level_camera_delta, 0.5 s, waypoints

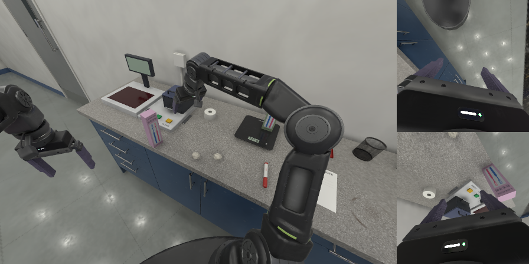R -57 416 597, -24 87 44, -87 1 -49, 98. L -424 452 292, 0 100 0, -96 0 -26, 110. Camera 669, 0 70 72, 100 0 0

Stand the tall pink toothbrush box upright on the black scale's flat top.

R346508475500462501500 L499500500
